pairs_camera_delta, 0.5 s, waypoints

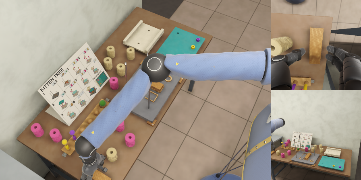R -204 423 1438, 1 57 82, -52 71 -48, 67, tips 0 -46 176, 15 44 178, -15 44 178. Base. Camera 1501, -1 -56 -83

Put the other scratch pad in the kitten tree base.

position x=+2 y=+11 z=+22 rotation rx=-0.1 ry=-0.2 rz=+0.2 grip=+1 thumb thumb_x=+0 thumb_y=+0 thumb_z=+0 index index_x=+0 index_y=+0 index_z=+0 middle middle_x=+0 middle_y=+0 middle_z=+0 | base forward=+0 left=+0 turn_left=+0.0
